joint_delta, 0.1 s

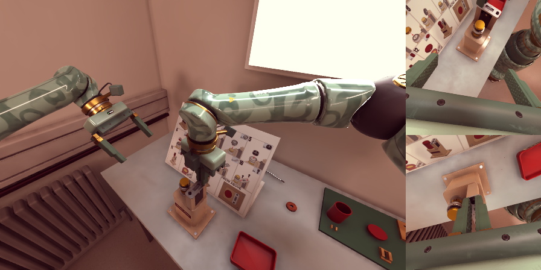R joints 114 10 -102 95 -105 95 -84, 445 14 191, 0 0 -100, -67 -74 0, 8. L joints 95 52 -76 86 160 -107 -36, 505 209 260, -19 -62 -76, -96 29 0, 110. Torso joints 292. Base. Camera 173 3 543, 81 3 -59, 3 -100 0

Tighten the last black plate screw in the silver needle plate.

R500500500501500501501492 L500500500501500500500500 B500500500
